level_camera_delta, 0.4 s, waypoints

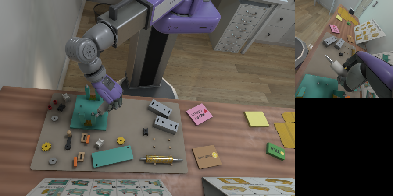R -32 614 409, -13 99 5, 93 14 -34, 20, tips 17 31 121, 22 67 123, 3 65 123, -12 64 120, -28 64 108. Base. Camera 766, 14 81 58, 98 -18 0

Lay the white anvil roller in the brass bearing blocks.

R426518530502455507485t502541475i498473491m501486494r501492497l500500500 B500500500
